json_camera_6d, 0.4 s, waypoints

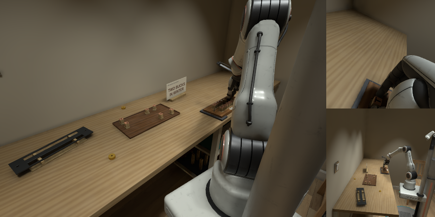R 445 -86 1067, -10 79 60, 76 -33 56, 10, tips 21 44 176, 22 87 178, 10 64 89, -14 61 79, -31 59 72. Base. Camera 1264, -2 -89 -46
{"arm": {"position": [0.445, -0.086, 1.067], "rotation": [-0.642, -0.515, 0.569, 0.761, -0.330, 0.559], "gripper": 0.010, "thumb": [0.021, 0.044, 0.176], "index": [0.022, 0.087, 0.178], "middle": [0.010, 0.064, 0.089], "ring": [-0.014, 0.061, 0.079], "little": [-0.031, 0.059, 0.072]}, "base": [0.000, 0.000, 0.000]}

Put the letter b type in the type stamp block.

{"arm": {"position": [0.434, -0.104, 1.054], "rotation": [-0.641, -0.509, 0.575, 0.761, -0.325, 0.561], "gripper": 0.017, "thumb": [0.021, 0.037, 0.177], "index": [0.022, 0.096, 0.178], "middle": [0.009, 0.062, 0.098], "ring": [-0.014, 0.058, 0.087], "little": [-0.030, 0.056, 0.081]}, "base": [0.000, 0.000, 0.000]}
